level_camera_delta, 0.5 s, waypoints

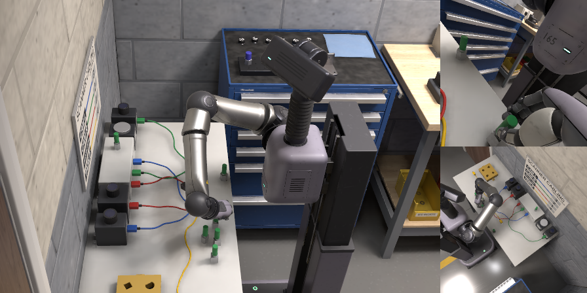R 50 1252 1165, -14 94 32, 91 0 42, 9, tips 13 29 105, 20 50 105, 5 51 106, -8 34 52. Base. Camera 1311, 3 64 77, 100 -5 0

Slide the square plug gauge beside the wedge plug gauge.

R534503502500500500491t500514496i499494498m500492497r500500497
